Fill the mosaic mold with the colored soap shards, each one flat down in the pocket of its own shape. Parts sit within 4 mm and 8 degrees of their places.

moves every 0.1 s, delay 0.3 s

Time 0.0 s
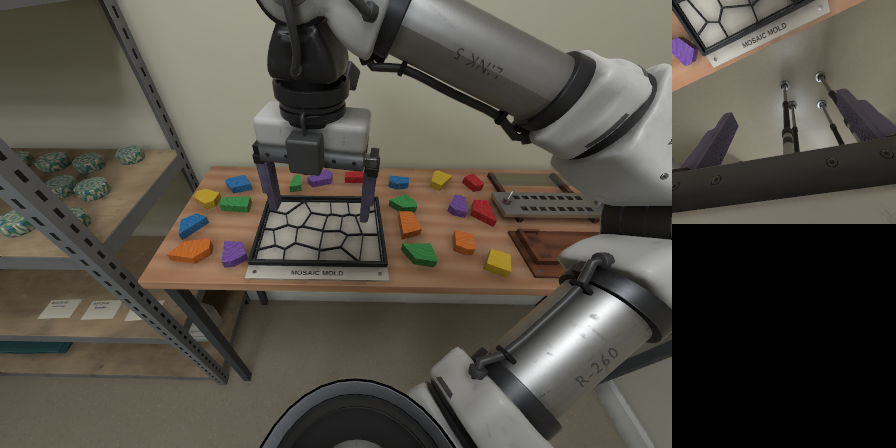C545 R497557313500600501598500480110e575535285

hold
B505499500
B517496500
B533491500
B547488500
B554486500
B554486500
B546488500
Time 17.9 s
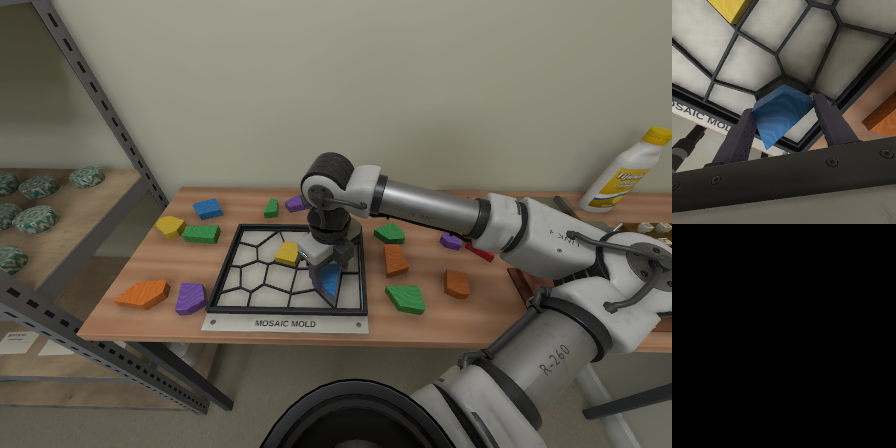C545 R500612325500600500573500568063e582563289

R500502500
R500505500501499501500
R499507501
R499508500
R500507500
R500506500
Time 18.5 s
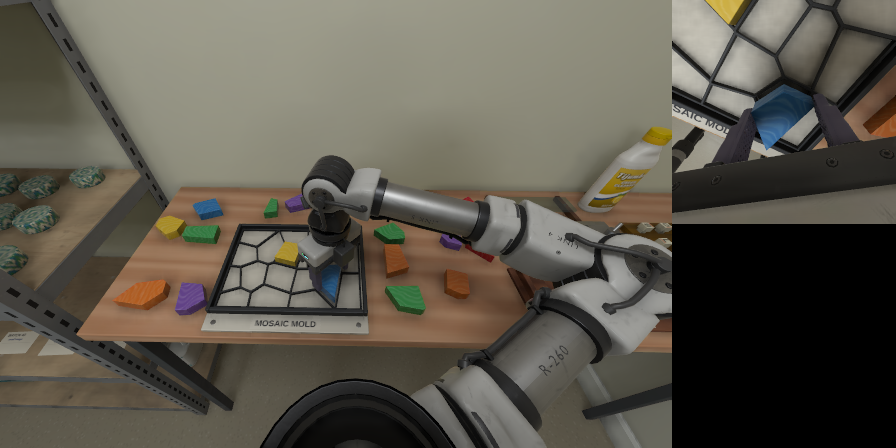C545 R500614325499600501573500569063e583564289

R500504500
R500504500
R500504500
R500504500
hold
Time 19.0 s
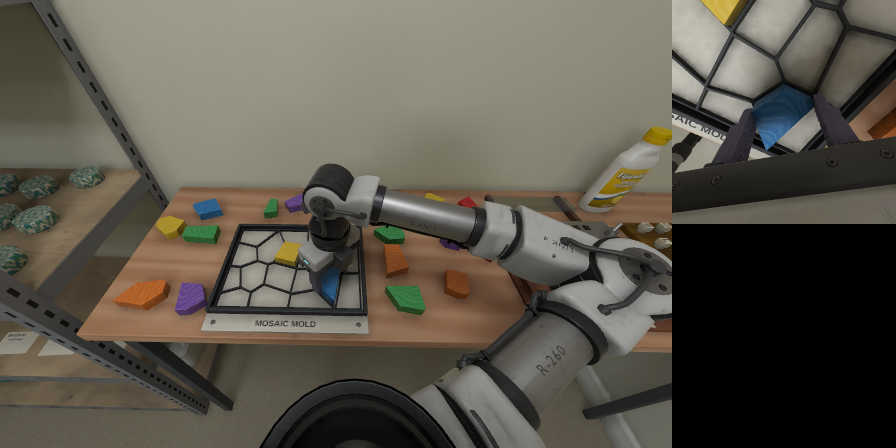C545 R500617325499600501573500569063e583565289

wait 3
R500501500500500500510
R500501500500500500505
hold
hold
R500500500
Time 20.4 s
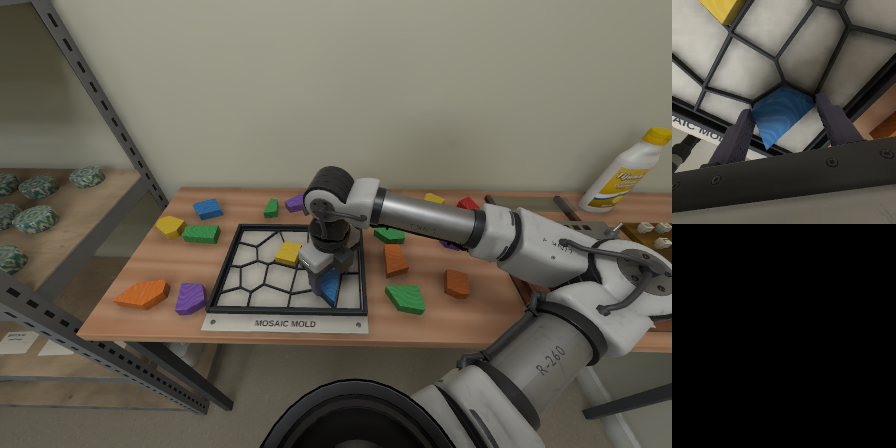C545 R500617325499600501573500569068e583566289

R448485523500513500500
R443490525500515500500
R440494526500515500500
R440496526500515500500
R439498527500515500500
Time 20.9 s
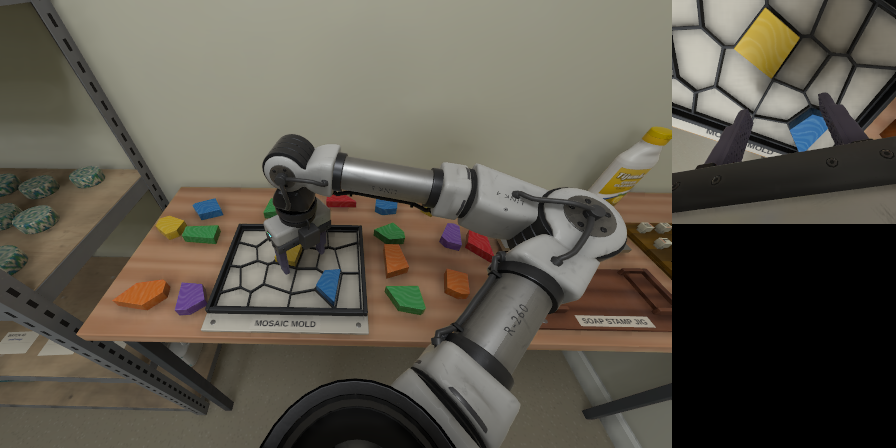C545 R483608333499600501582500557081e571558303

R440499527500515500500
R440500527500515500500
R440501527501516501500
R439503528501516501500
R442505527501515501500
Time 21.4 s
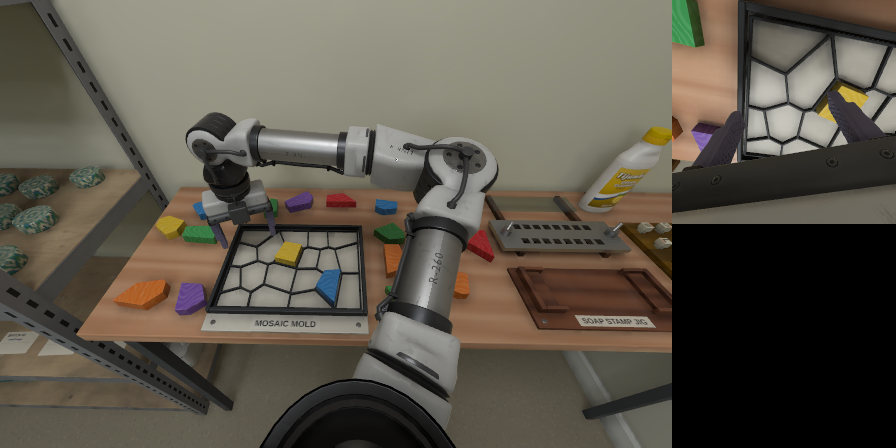C545 R452606346500600500594500534092e542552323

R446508525501513500500
R458509520501510500500
R472510513501507500500
R487508507
R495505503500501501500
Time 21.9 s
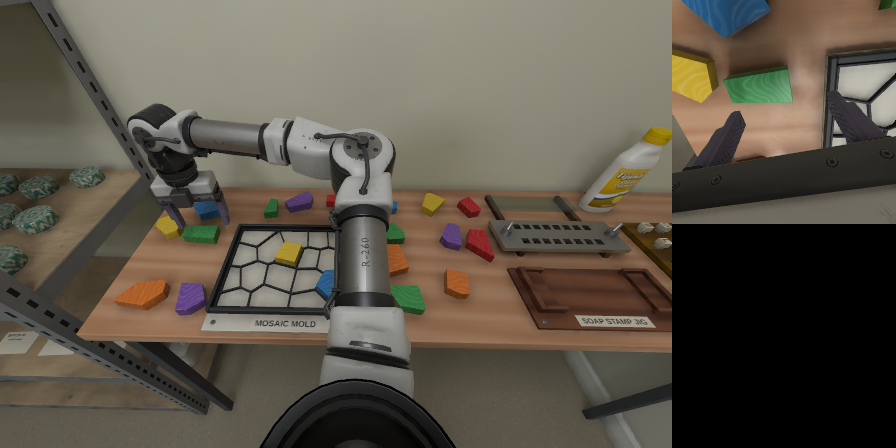C545 R423609359501600500600499509092e512553332

hold
hold
hold
R501504498
R501508496
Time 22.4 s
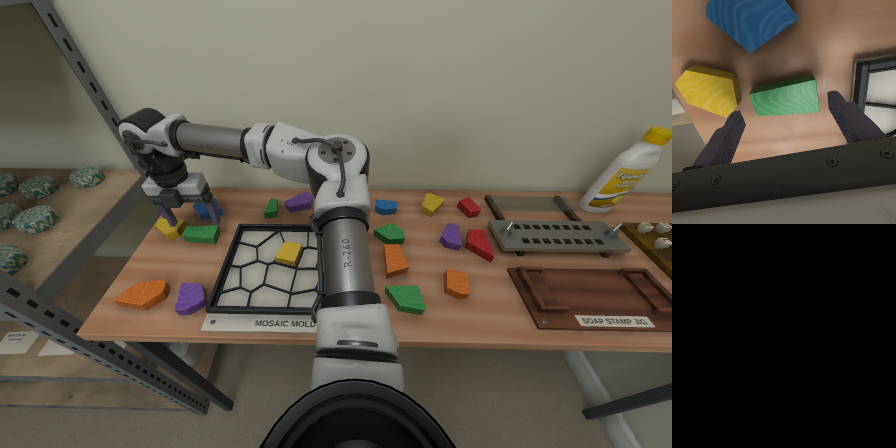C545 R418611362500600500600500504092e503555332

R501513496
R501515497
R501515498
R500512499
R500507500
R500504500500500500485
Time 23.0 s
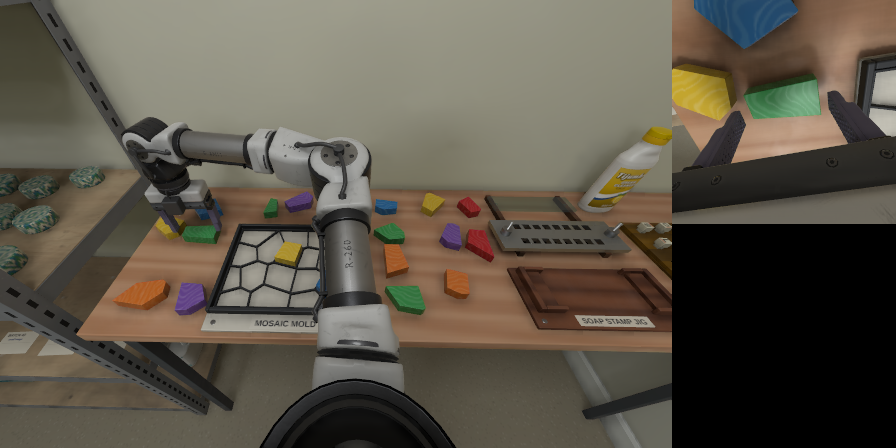C545 R418616360500600500600500504092e504557333

hold
hold
hold
hold
hold
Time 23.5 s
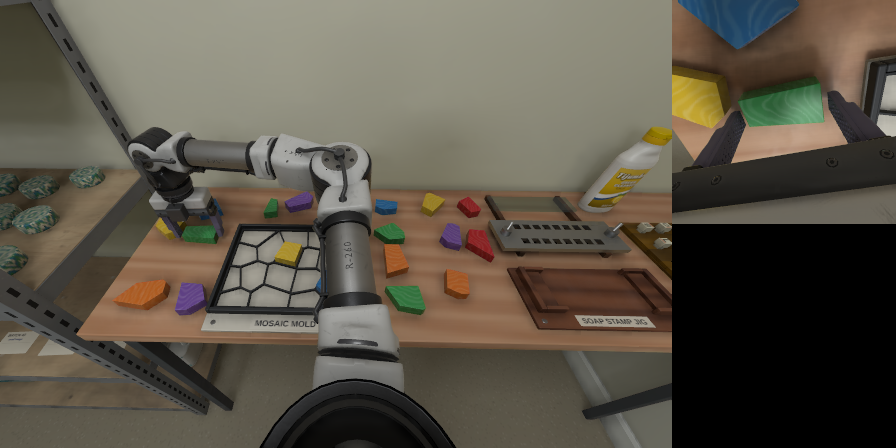C545 R418619360500600500600500504092e504559333

R500499501
R500493501500500500496
R501484499500501500500
R511474494500506500500
R525469489500513500500
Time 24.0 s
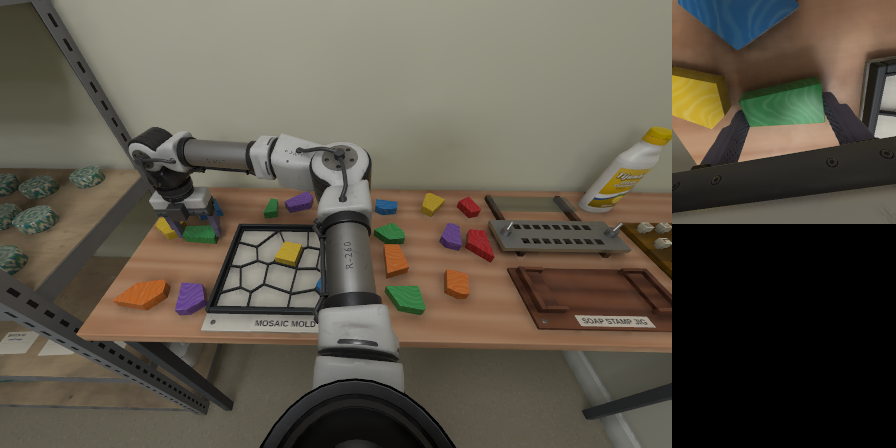C545 R418619360500600500600500504080e504559333

R541474483500521500500e541476491
R552482478499527500500e553478487
R558490475499530500500
R560493474499531500500e560497483
R560495474499531499500e559502480
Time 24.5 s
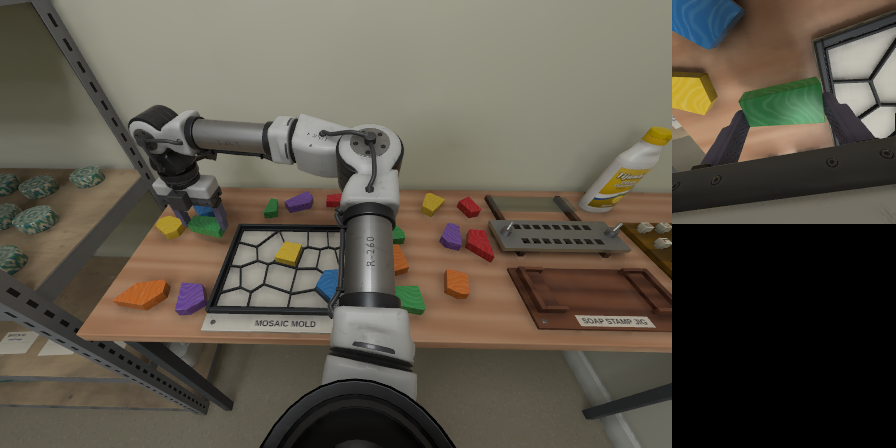C545 R430607355500600501598500483080e514551331

R560496475499531499500
R560498474499531500500
R560499474499531500500e556495462
R560500474499531500500e554510463
R560501475499531499500e553513459
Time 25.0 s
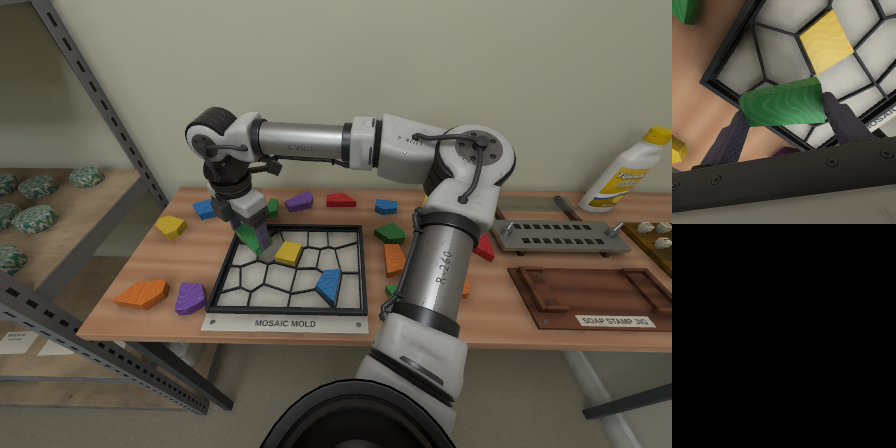C545 R460603342500600501576501434080e544547320

R560503475499532500500
R559504475499531500500
R555506476499529500500
R548508479499525499500
R534509485499518500500
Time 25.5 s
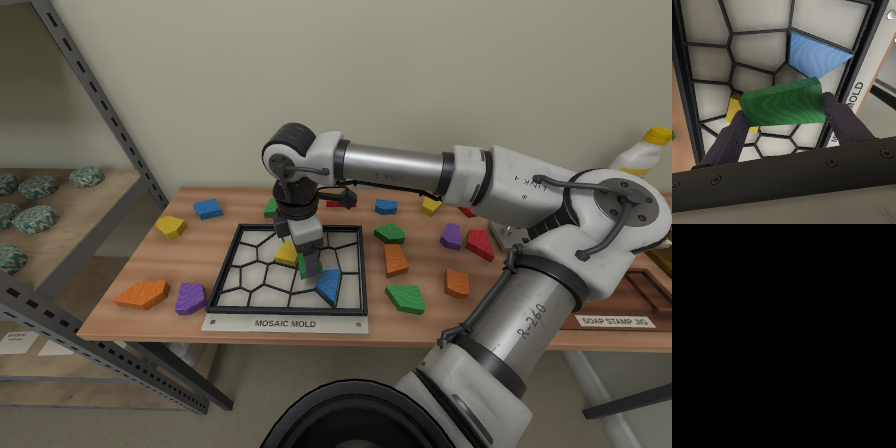C545 R490604329500600501530501405080e572549299

R520509491499511500500
R509508497
R503505499
R500502500
hold
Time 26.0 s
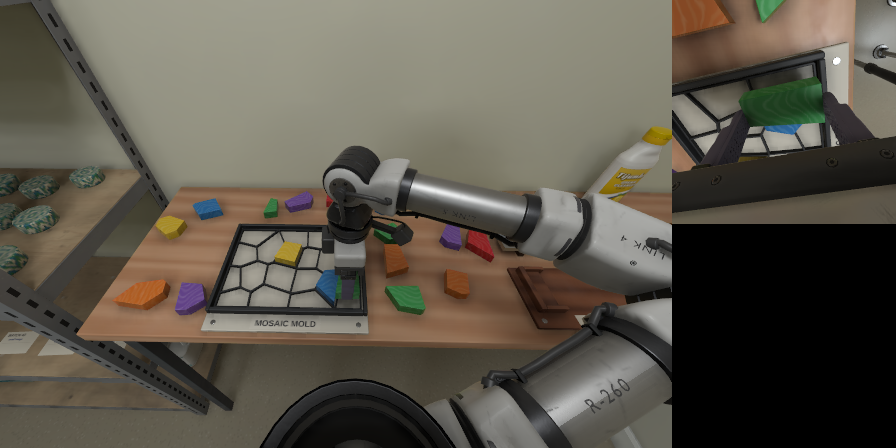C545 R508608321500600500497500400080e586551276

hold
R500503500501500500500
R500507500
R500511500501501500500
R500512500
R500511500501500500500
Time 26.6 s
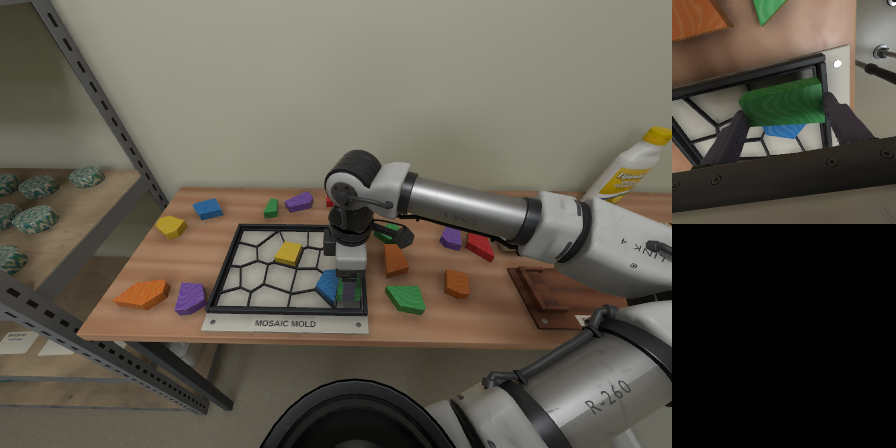C545 R509609321500600500497500400080e586551275

R500509499
R500507500
R500506500
R500505500
R500503500
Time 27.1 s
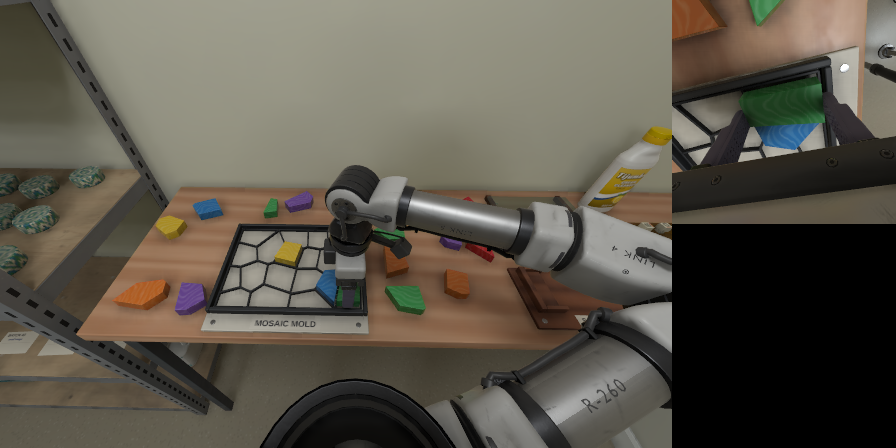C545 R509614321500600501496501400080e587554276

hold
R500501500
hold
hold
R500501500500500500510
R500501500500500500505
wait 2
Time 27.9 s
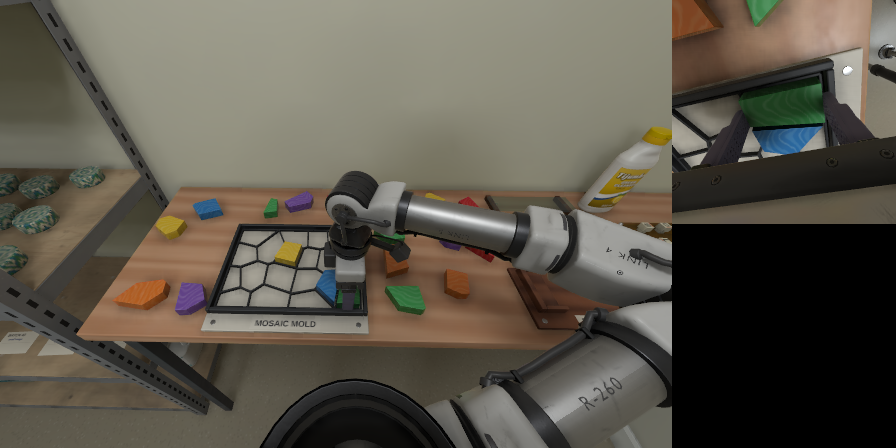C545 R509617321500600501496501400080e587554276

R500497500501500500500
R500490501
R505485504501507500500
R513484511500520500500
R522486517500532500470
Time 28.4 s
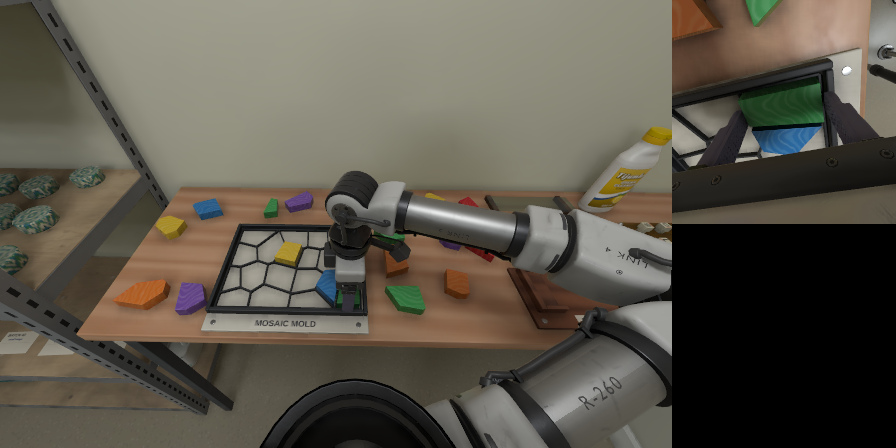C545 R509617321500600501496501400085e587554276

R526490521499539500500
R528494522500542500500
R527497522500543500500
R528499522500543500500e500496494
R528500522500542500500e504509498
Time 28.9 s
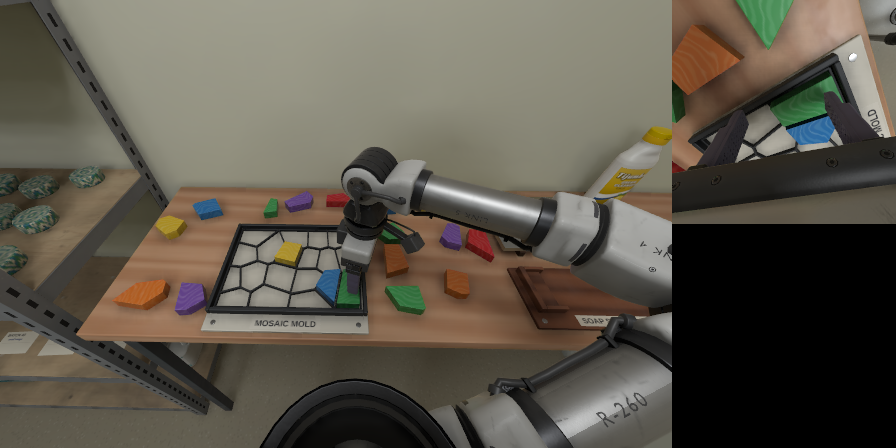C545 R516610327500600501459501409083e587549271

R527502521500541500500e503509500
R525503520500538500500
R520504516500531500500
R514505511500521500500
R507504506500511500500
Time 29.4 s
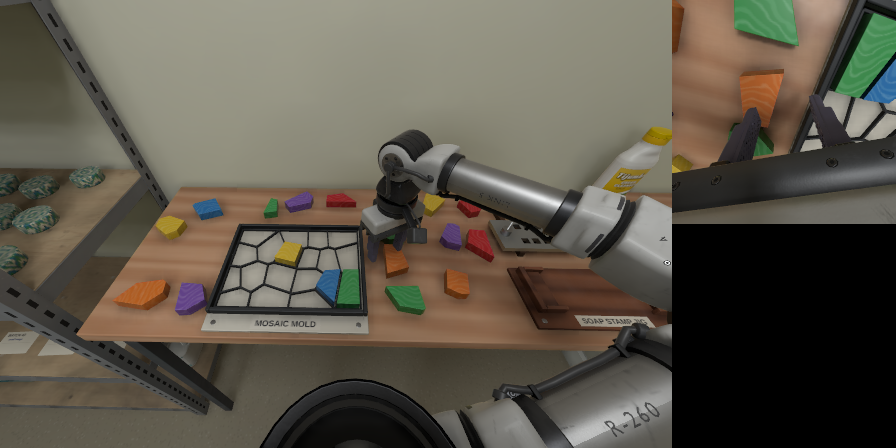C545 R530609338500600500408500461055e588549268

R503502503
hold
hold
hold
hold
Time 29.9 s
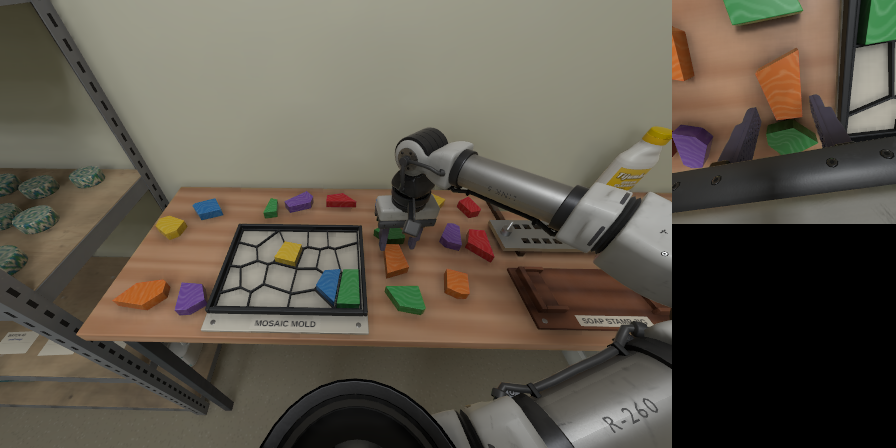C545 R537611343499600500400499494055e587548268

hold
R499500499
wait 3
R500504500500501500500
R500508499
R500512499
R500514499
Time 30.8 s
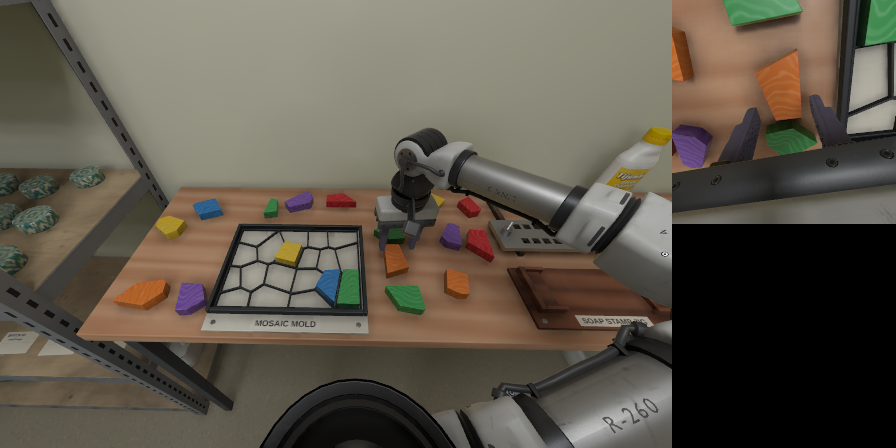C545 R536611343500600500400500493055e587548268

R500513500
R500510500
R500506500
R500504500500500500484
R500502500
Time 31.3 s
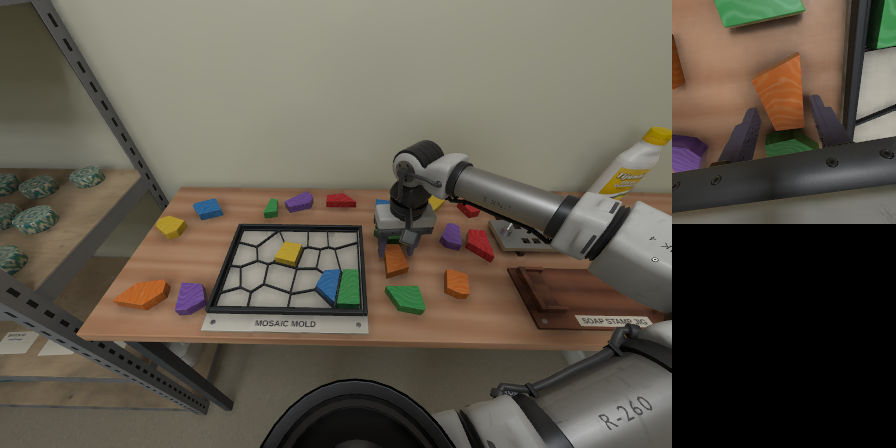C545 R536617342500600500400500494055e588550269

hold
hold
hold
hold
R500499500
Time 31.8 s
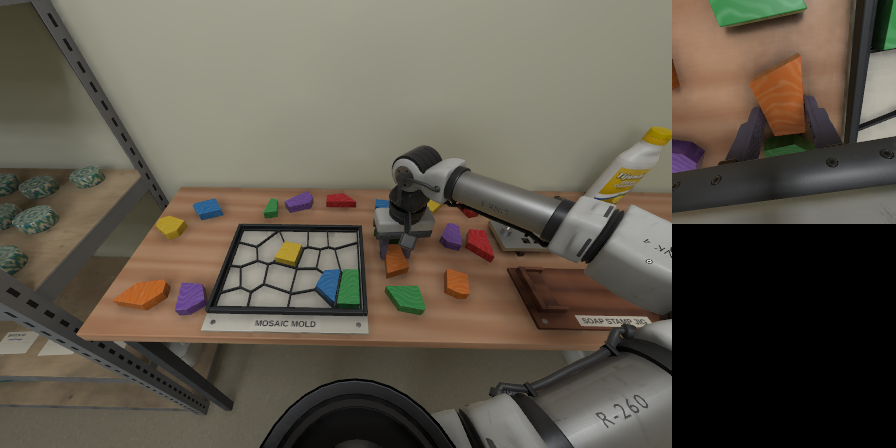C545 R536619342500600500400500494045e588551269

R500493500
R499486500500499500500
R497479500500490499500
R494477499500480500500
R491482499500469500500
R489489499500462500500
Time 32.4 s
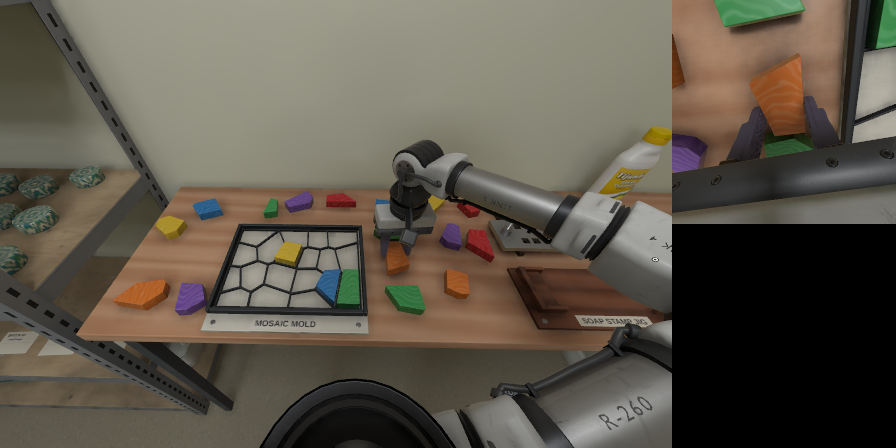C545 R536616342499600500400499494043e588550269

R488494499500459500500
R488496499500458500500
R487497498500458500500
R487497499500458500500
R488497499500458500500
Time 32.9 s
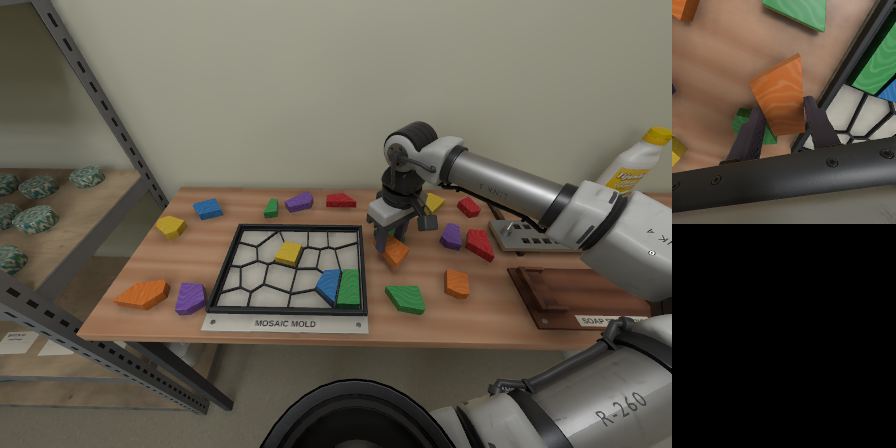C545 R531608342500600500422500438043e588550271

R488498499500458500500
R488499498500458500500
R488499499500458500500
R488499499500458500500
R488499498500458500500
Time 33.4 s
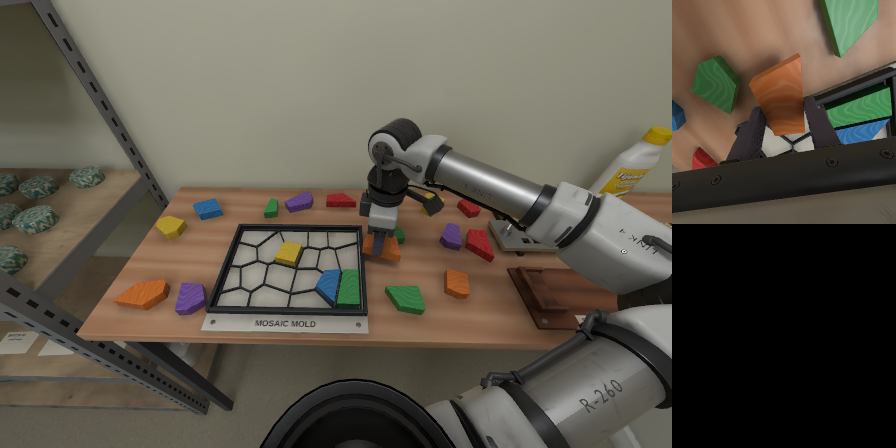C545 R525607341500600500484500401043e587555276

R488499498500458500500
R488499499500458500500
R487500499500458500500
R488501499499458500500e496500509
R488501498500459500500e496494506
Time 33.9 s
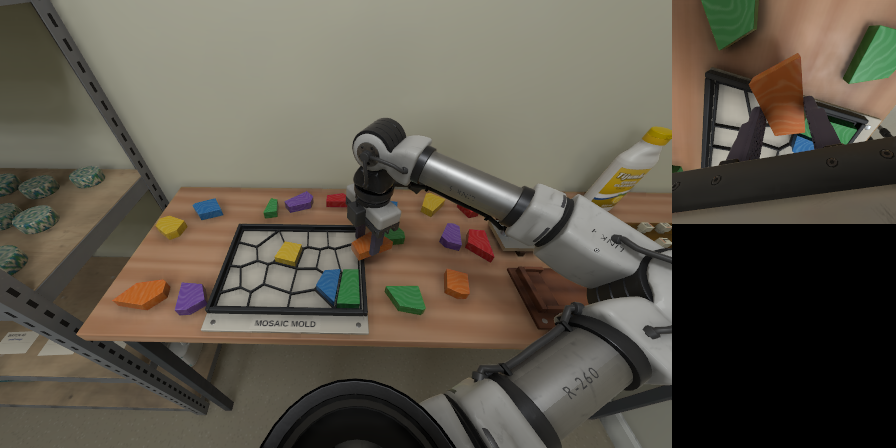C545 R519606341500600500555500417043e586560281

R488501498500459500500e496497507
R489502498500461500500e496505509
R490503499500465500500e496510510
R493503499500474500500e497507507
R495503500500483500500
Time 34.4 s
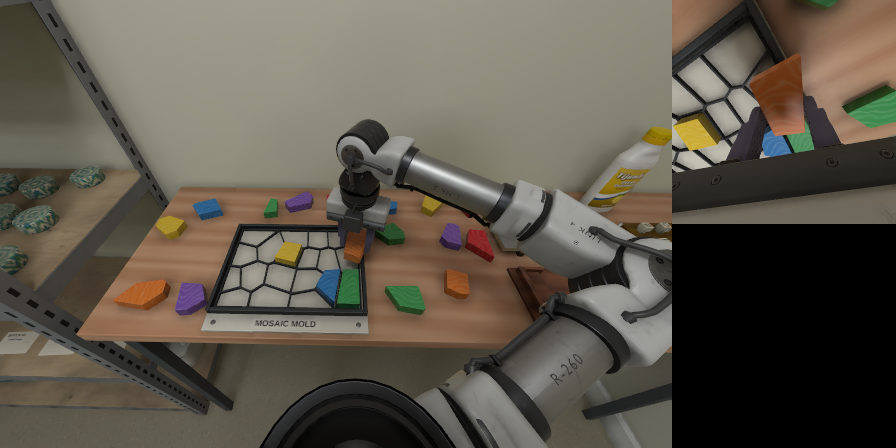C545 R513607340500600500597500475043e584561286

R498503500
R499504500500498500500
hold
hold
hold
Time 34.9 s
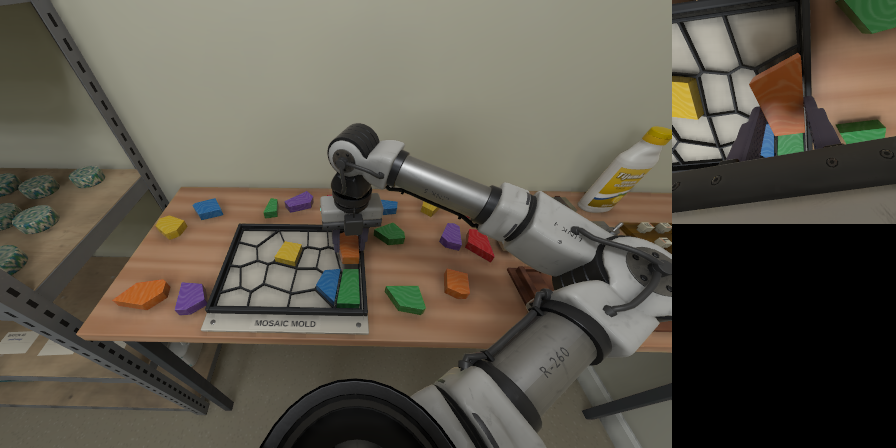C545 R510608340500600500600500508043e583564289

R500503500
R500507500500500501500
R500510500
R501511500
R501511500
R500510500
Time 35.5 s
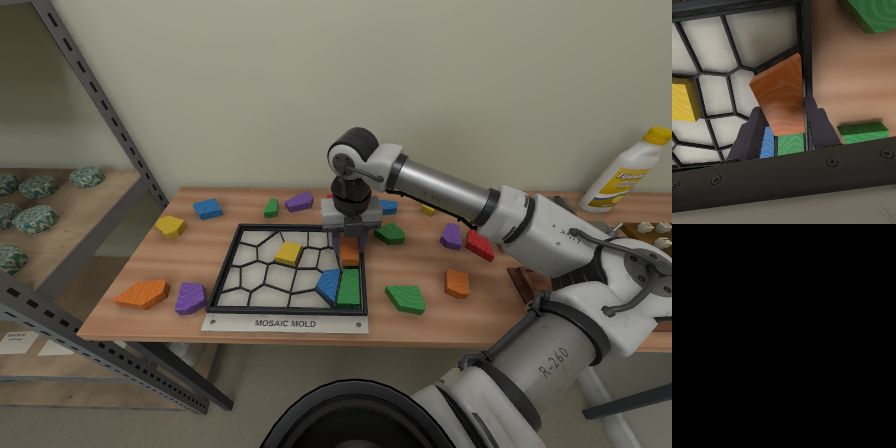C545 R510610340500600500600500508043e583565289

R500508500
R500506500
R500504500
R500503500
hold
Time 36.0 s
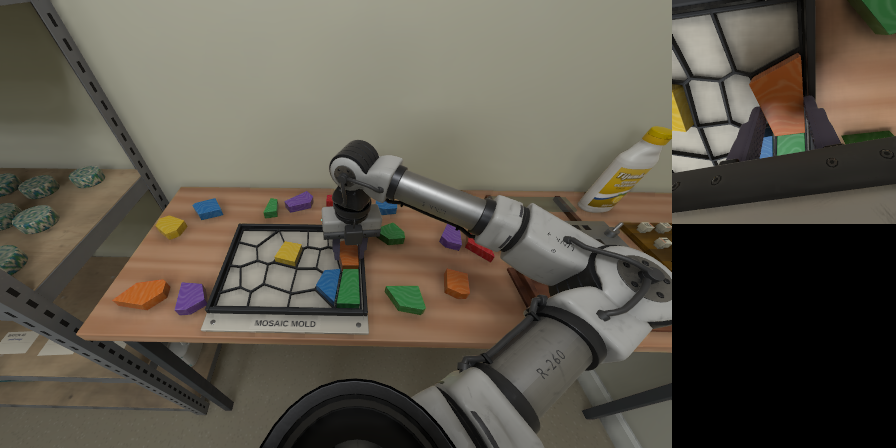C545 R510615340500600500600500508043e584568289

hold
R500501500499500500510
R500501500499500500505
hold
R500501500500500500500
hold
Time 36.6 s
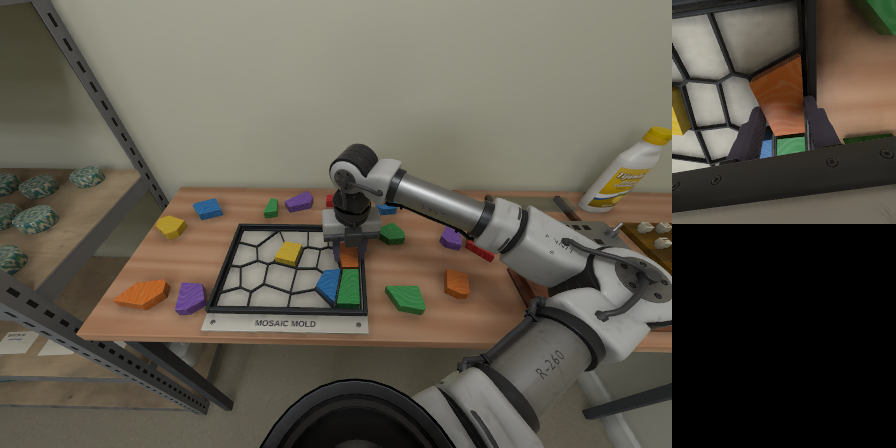C545 R510617340500600500600500508043e584569289

hold
R500499500
R500493500
R502486501500503500500
R513483504500514500500
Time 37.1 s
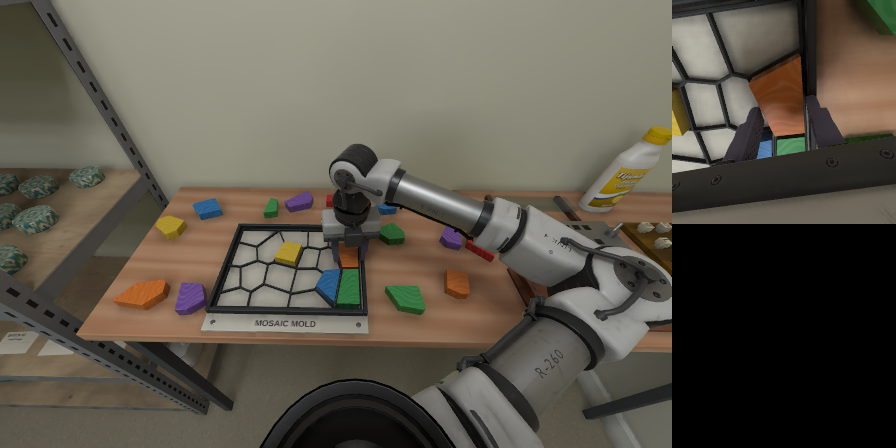C545 R510617340500600500600500508048e584569289

R525484508500528500530
R534488512500538500500
R538492513500542499500
R539495514500544499500
R539496514500544500500
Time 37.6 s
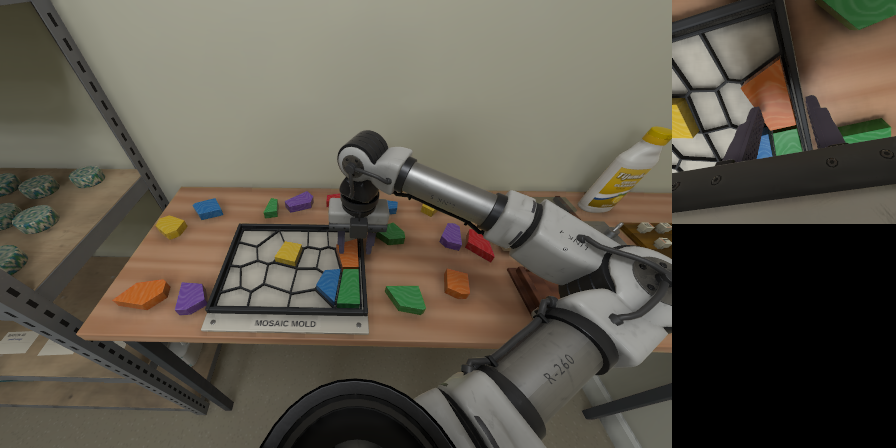C545 R515611341500600500599500489048e585565286

R540497514500544500500
R540498513500544499500
R539499513500544499500
R539499513501544499500
R540500514501544500500
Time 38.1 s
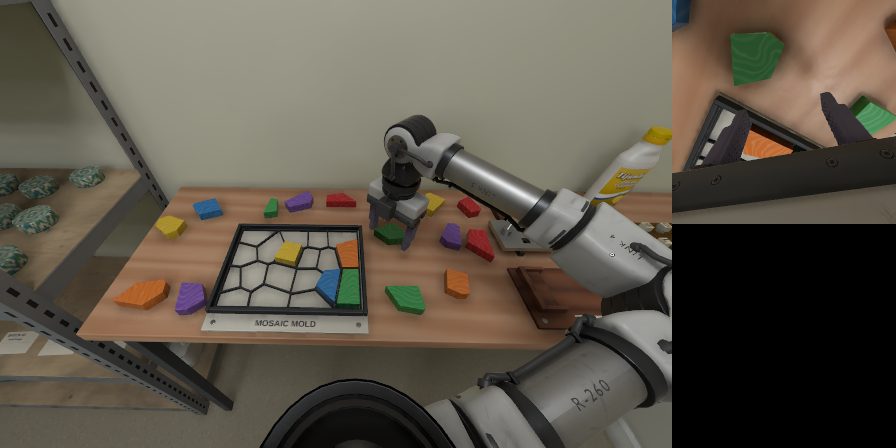C545 R533608347499600499570500429078e588561276

R540501513500544500500
R539502513500544500500
R538503513500544499500
R537504513501541499500
R533505511501536499500
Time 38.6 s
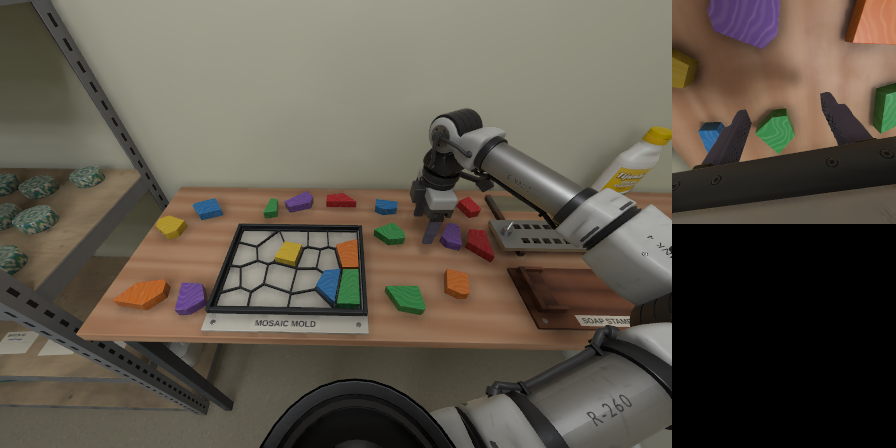C545 R553608354500600500499500400078e589558272

R524507508500526500500
R514507505500517500500
R506505503
hold
R500500500500500500500
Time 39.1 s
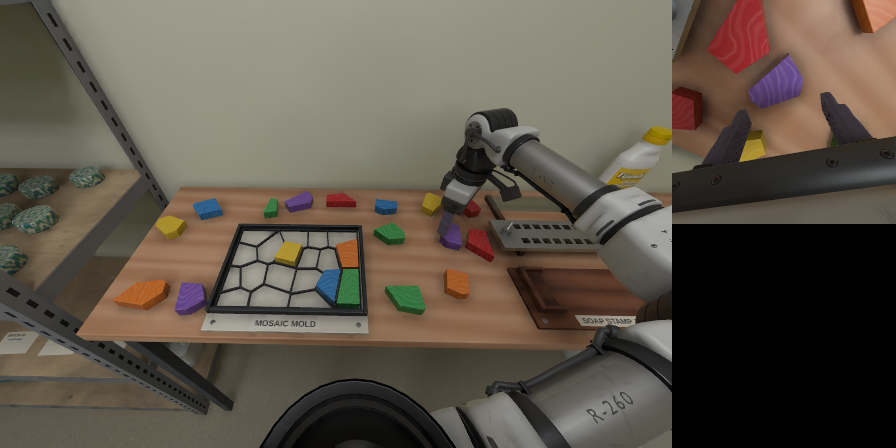C545 R572610360500600500432500427078e589557271

hold
hold
R500504500
R500509500
R500514500
R500516500
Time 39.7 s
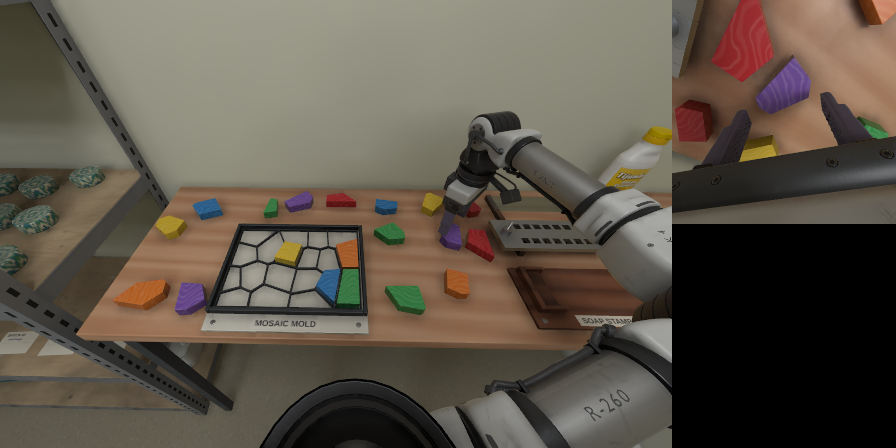C545 R574611360500600500427500432078e589557272

R499515500
R499512500
R500508500
hold
R500501500
